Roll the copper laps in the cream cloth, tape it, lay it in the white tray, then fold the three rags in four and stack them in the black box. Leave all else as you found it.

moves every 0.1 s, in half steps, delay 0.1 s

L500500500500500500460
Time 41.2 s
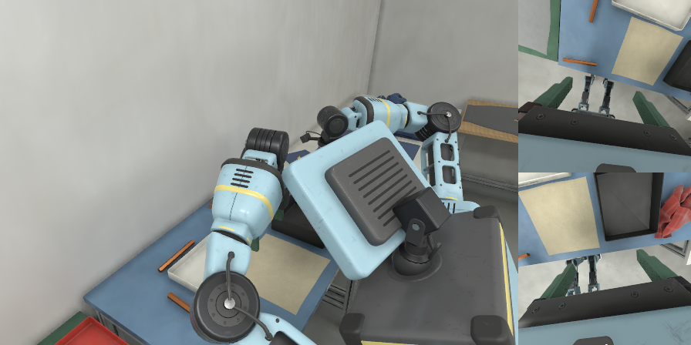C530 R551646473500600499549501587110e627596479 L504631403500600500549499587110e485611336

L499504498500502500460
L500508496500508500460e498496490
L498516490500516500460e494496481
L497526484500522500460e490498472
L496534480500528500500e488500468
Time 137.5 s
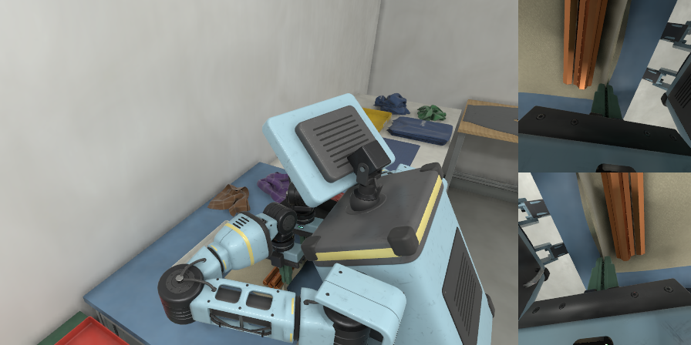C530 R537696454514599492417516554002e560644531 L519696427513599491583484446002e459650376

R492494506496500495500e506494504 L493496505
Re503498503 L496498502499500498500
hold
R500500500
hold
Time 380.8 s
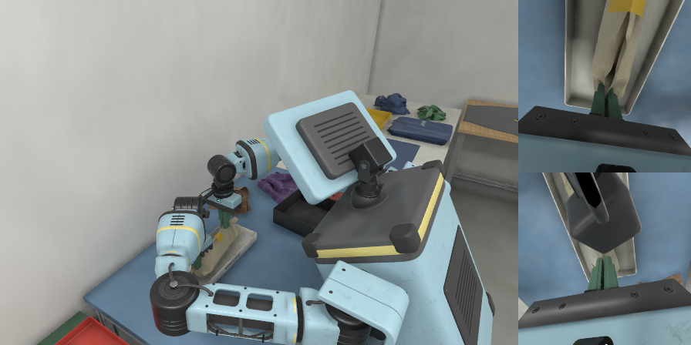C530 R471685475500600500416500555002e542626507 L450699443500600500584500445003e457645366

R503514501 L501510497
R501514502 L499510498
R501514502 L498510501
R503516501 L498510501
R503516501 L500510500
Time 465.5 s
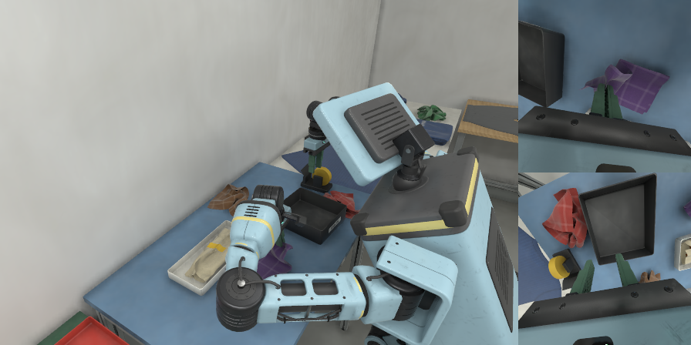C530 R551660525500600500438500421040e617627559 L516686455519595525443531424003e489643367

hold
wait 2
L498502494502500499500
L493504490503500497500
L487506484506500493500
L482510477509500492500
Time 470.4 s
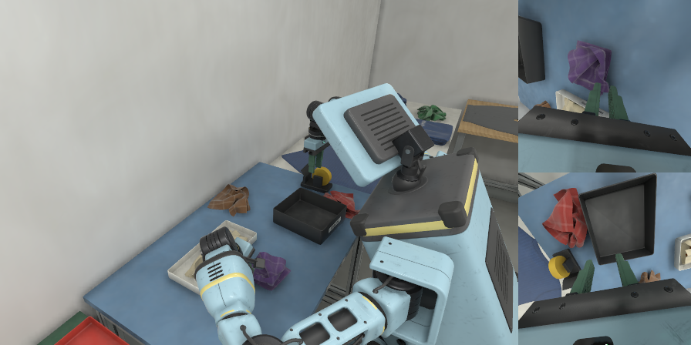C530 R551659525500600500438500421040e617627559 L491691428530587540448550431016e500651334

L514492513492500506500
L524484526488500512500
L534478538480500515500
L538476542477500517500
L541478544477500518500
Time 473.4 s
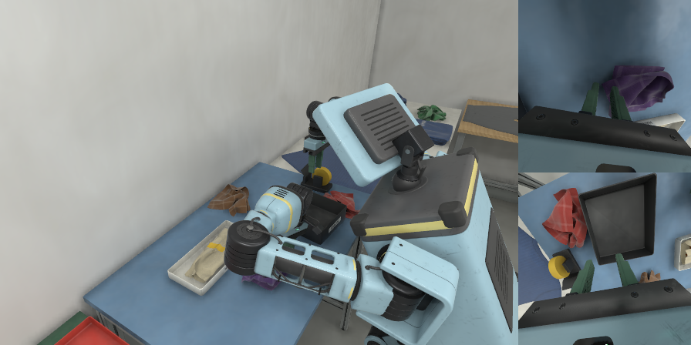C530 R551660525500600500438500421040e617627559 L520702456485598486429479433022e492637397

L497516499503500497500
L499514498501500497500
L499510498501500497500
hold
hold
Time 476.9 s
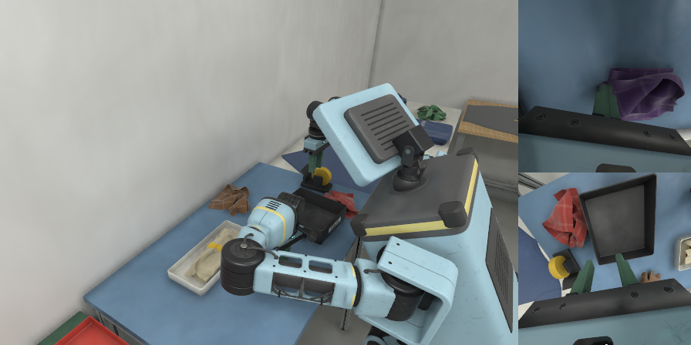C530 R551659525500600500438500421040e617627559 L519706455495600495427493432000e489643388

L512506508
L513506510
L513506510501500497500
L513506510503500497500e501500508
Re502494499 L513506510e501498508
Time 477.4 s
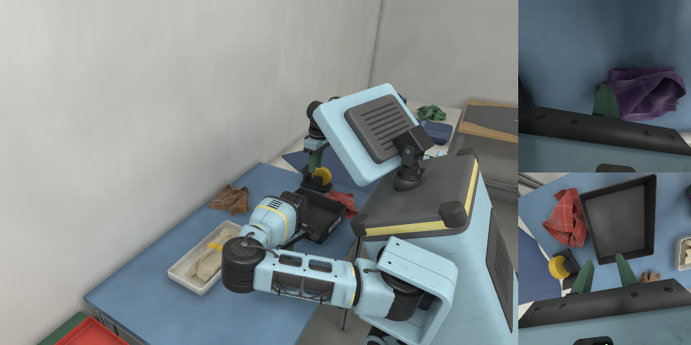C530 R551659525500600500438500421040e617627559 L522706457496600496427495432000e490643391

L512508508
L509508505
hold
L503508501
hold
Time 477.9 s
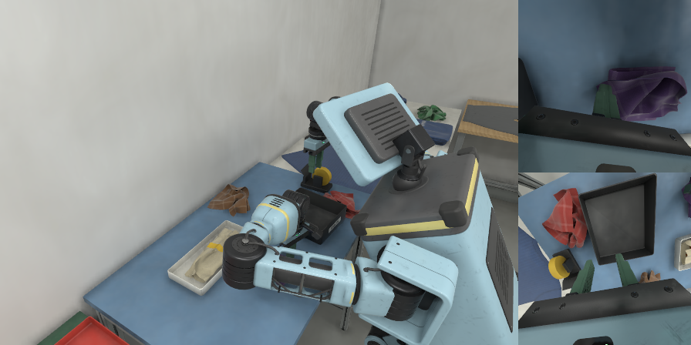C530 R551660525500600500438500421040e617627559 L524706459497600497427496432000e490643392

hold
L503504501502500499524
L503498501
L501490502500500500500
L499482503498498501500
L499476503495492504500
L498476505492488506500
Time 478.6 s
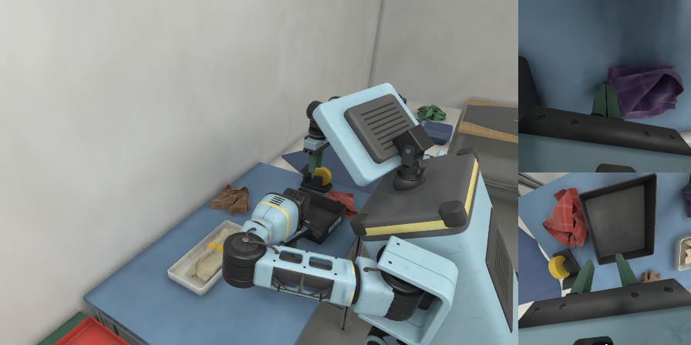C530 R551659525500600500438500421040e617627559 L524704459497600497427496432007e490641393

L495480509490482507500
L491482510489474509500
L491484510487472510500
L491482510484472509500
L491482510484470509500e516480537
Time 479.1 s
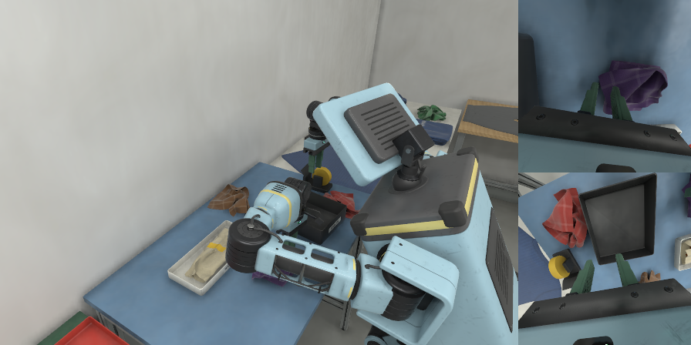C530 R551659525500600500438500421040e617626559 L523699462492599486442484420024e493637400

L493482509487472510500e517480534
Re502498499 L493484509487472510500e517482534
L492488508484470509500e516490532
Re498506501 L491492508483472505500e518484531
L491498508484472503500e521474528
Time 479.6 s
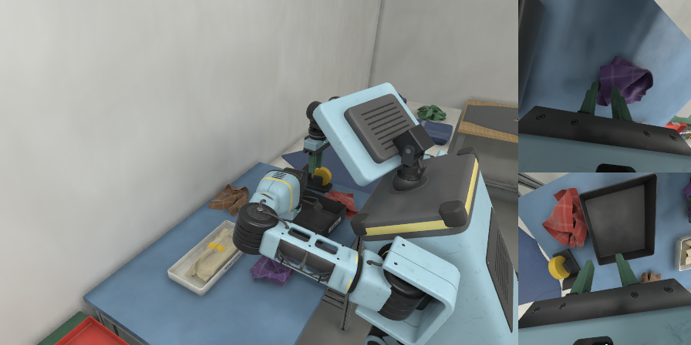C530 R551660525500600500438500421040e617626559 L521694464490595469468467411024e497633410

L490502507486472502500e516490526
L490502507485470500500e516494526
L489506505483470501500e518492527
L490508507483472501500e518498527
L491504508485472500500e517498525
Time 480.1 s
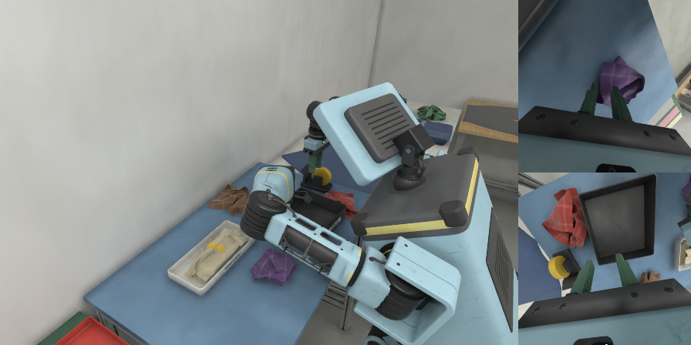C530 R551660525500600500438500421040e617627559 L518695466500588453493453412024e502629418

L490506507484470498500e518500527
L490504507485470500500e516506526
L491504508483472501500
L492506508485474500500
L492506506487474499500
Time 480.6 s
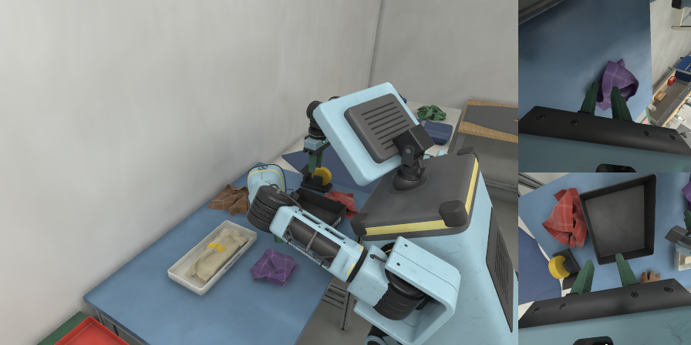C530 R551659525500600500438500421040e617627559 L515696468515580442516440422024e506631425

L493504505489480500500
L497504503492488501500
hold
hold
hold
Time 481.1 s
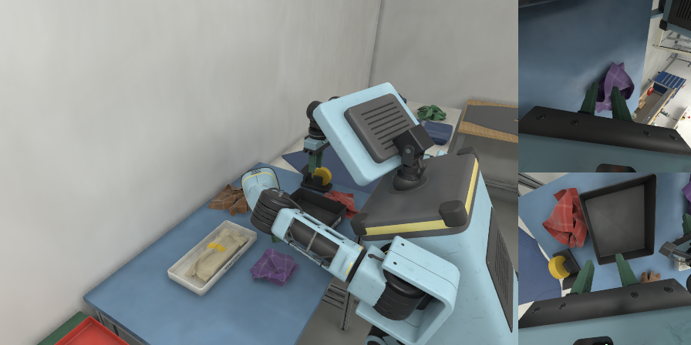C530 R551660525500600500438500421040e617627559 L514697469524574438528433431024e508636429

hold
L498500501
hold
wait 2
L499502498499494503496
L498504496497488508500
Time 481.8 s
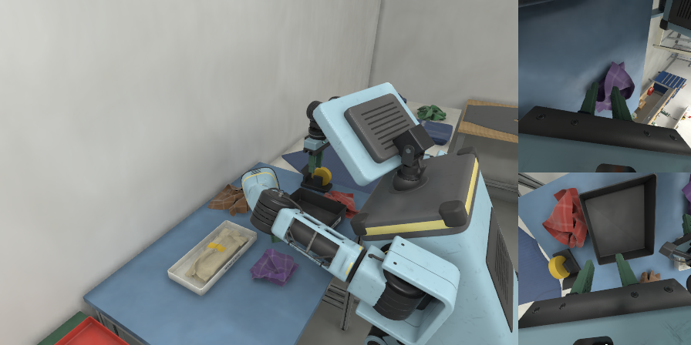C530 R551659525500600500438500421040e617627559 L514697469524575438528433431024e508636429

L498506496494482516500
L500506496491476519500
Re500500500 L500506496492474521500e503490501
L499508494492474521500
L499506494492476521500
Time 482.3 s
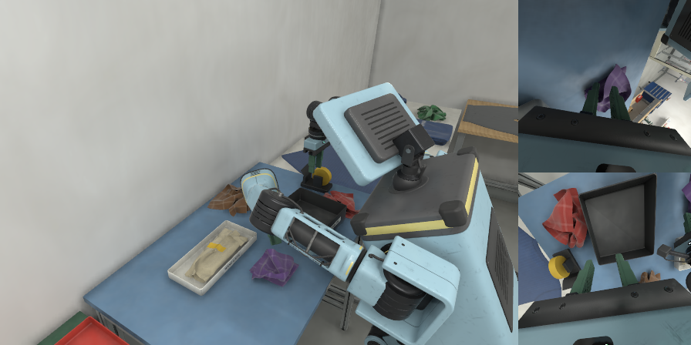C530 R551660525500600500438500421040e617627559 L514699468525574438549435442020e508635428

L499506494492476521500
L500506496492476521500
L500508496493476518500
L498506496494480516500
L498504496497486512500
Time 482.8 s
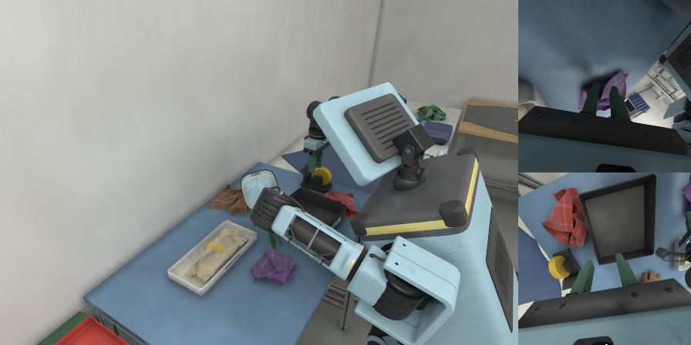C530 R551660525500600500438500421040e617627559 L514701466525574438572443461020e508634428

L501502497499492507500
hold
hold
hold
L501502497
L501502493e498494496
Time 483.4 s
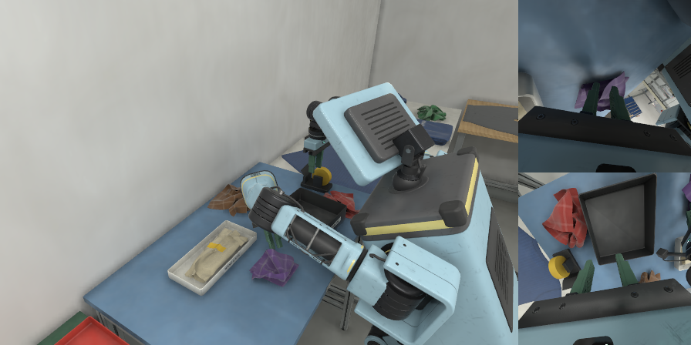C530 R551660525500600500438500421040e617627559 L514701466525574438578447467020e507633427

L502502488e497490493
L503504486e495492493
L504504485
L504504485
L502502488
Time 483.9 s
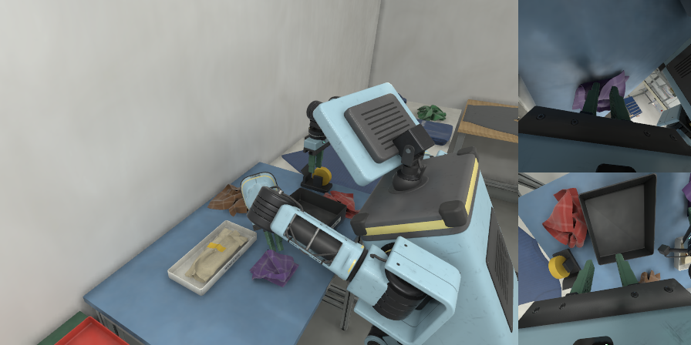C530 R551659525500600500438500421040e617627559 L514702463525574438578447467020e506631425

L501502491
hold
hold
hold
L502502499500500500495
L499502498
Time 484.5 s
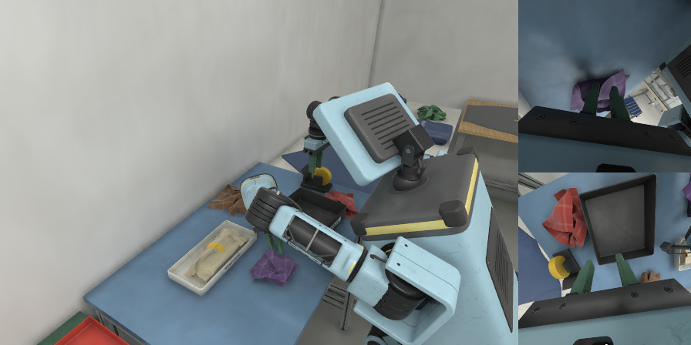C530 R551660525500600500438500421040e617627559 L515702461525575438578447467020e505631424

L498502496500500500495
L499502498500500500495
L499502498500500500496
L499502498500500500497
hold
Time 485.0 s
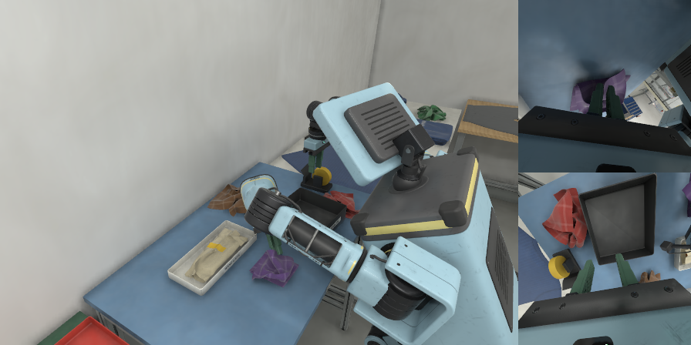C530 R551660525500600500438500421040e617627559 L515703460525575438578447467008e505631423

L497500499500500500497
L497500499
hold
hold
hold
L500500500500500500504
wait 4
L500498500501504497500
